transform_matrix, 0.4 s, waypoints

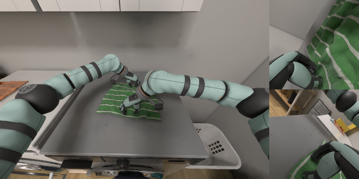R 489 22 103, 0 3 -100, -4 100 3, 34, tips 12 15 104, 17 62 105, 3 62 105. L 690 10 102, 24 -2 -97, -5 100 -3, 15, tips 13 -28 103, 17 -55 104, 4 -56 105. Base. Head 0 24. Camera 245 0 467, 75 0 -66, 0 -100 0
right matrix: -0.999 -0.041 0.001 0.489 -0.041 0.999 0.028 0.022 -0.002 0.028 -1.000 0.103; gripper: 0.034; thumb: 0.012 0.015 0.104; index: 0.017 0.062 0.105; middle: 0.003 0.062 0.105
left matrix: -0.969 -0.050 0.243 0.690 -0.057 0.998 -0.019 0.010 -0.242 -0.032 -0.970 0.102; gripper: 0.015; thumb: 0.013 -0.028 0.103; index: 0.017 -0.055 0.104; middle: 0.004 -0.056 0.105
base: 0.000 0.000 0.000
head: 0.001 0.420

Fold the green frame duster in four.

right matrix: -0.999 -0.042 -0.002 0.489 -0.042 0.999 0.031 0.021 0.000 0.031 -1.000 0.099; gripper: 0.030; thumb: 0.013 0.017 0.105; index: 0.017 0.062 0.106; middle: 0.004 0.061 0.106
left matrix: -0.969 -0.049 0.241 0.692 -0.054 0.998 -0.013 0.010 -0.240 -0.026 -0.970 0.096; gripper: 0.031; thumb: 0.013 -0.016 0.104; index: 0.018 -0.062 0.105; middle: 0.004 -0.060 0.105
head: 0.004 0.419
